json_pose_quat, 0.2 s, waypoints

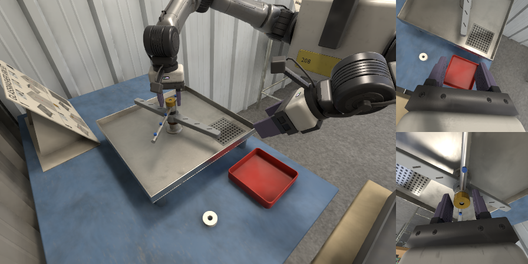R 631 -207 188, 0 0 -100, 82 -57 0, 42. L 552 87 232, 18 -68 -71, -97 -26 0, 60. Camera 895 267 506, -47 -60 -64, -77 63 -3
{"right": {"position": [0.631, -0.207, 0.188], "rotation": [0.001, 0.887, 0.461, 0.000], "gripper": 0.042}, "left": {"position": [0.552, 0.087, 0.232], "rotation": [0.232, 0.733, -0.563, 0.303], "gripper": 0.060}}

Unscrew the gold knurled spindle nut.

{"right": {"position": [0.631, -0.207, 0.189], "gripper": 0.016}, "left": {"position": [0.552, 0.087, 0.233]}}
